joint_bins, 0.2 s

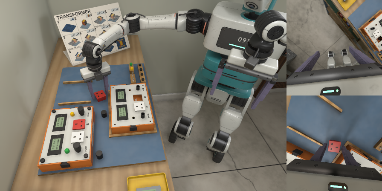R joints 67 72 -65 72 -98 91 122, 458 -555 51, 0 0 -100, -84 54 0, 65. L joints 119 13 -92 80 -63 99 -111, 440 22 293, 0 0 -100, 0 -100 0, 128. Torso joints 320. Base. Camera 1001 -63 771, -63 -29 -72, -45 89 4

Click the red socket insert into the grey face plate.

128 128 128 128 128 127 128 129 128 128 128 128 128 128 128 255 128 128 128 128
